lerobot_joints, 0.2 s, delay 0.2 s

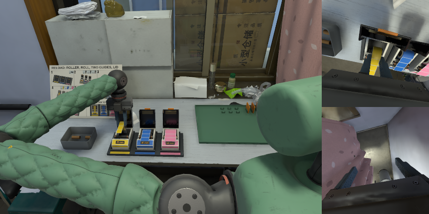R joints -30 128 28 93 122 -82 20, 755 -518 278, 0 0 -100, 0 -100 0, 110. L joints 129 81 -125 117 103 -99 36, 569 522 108, -20 0 -98, 1 -100 0, 23. Torso joints 457. Base. Camera -219 263 726, 83 8 -56, 6 -100 -4
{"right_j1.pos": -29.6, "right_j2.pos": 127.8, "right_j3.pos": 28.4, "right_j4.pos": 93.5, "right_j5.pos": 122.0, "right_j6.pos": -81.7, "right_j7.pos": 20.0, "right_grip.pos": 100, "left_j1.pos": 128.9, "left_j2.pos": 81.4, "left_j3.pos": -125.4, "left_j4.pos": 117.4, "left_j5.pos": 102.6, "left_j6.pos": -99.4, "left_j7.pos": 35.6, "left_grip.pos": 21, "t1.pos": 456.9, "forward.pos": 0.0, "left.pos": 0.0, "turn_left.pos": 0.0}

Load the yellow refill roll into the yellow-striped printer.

{"right_j1.pos": -29.6, "right_j2.pos": 127.8, "right_j3.pos": 28.4, "right_j4.pos": 93.4, "right_j5.pos": 122.0, "right_j6.pos": -81.7, "right_j7.pos": 20.0, "right_grip.pos": 100, "left_j1.pos": 128.6, "left_j2.pos": 81.6, "left_j3.pos": -125.4, "left_j4.pos": 117.4, "left_j5.pos": 102.0, "left_j6.pos": -99.3, "left_j7.pos": 34.7, "left_grip.pos": 17, "t1.pos": 457.0, "forward.pos": 0.0, "left.pos": 0.0, "turn_left.pos": 0.0}
